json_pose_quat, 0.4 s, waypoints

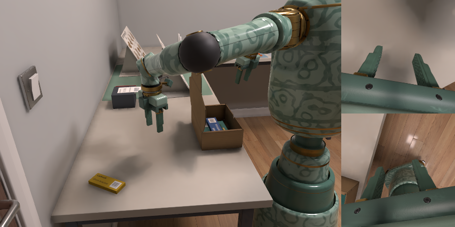R 354 -61 936, 24 -3 -97, -12 -99 0, 50. L 352 483 912, -1 0 -100, -99 13 1, 56. Base. Camera -319 1035 1370, 66 -62 -43, -70 -72 -4
{"right": {"position": [0.354, -0.061, 0.936], "rotation": [0.009, 0.991, -0.061, 0.121], "gripper": 0.050}, "left": {"position": [0.352, 0.483, 0.912], "rotation": [0.003, 0.659, -0.752, -0.002], "gripper": 0.056}, "base": [0.000, 0.000, 0.000]}

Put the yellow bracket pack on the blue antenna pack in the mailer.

{"right": {"position": [0.355, -0.061, 0.936]}, "left": {"position": [0.347, 0.503, 0.908], "rotation": [0.004, 0.722, -0.692, -0.002], "gripper": 0.065}, "base": [0.000, 0.000, 0.001]}
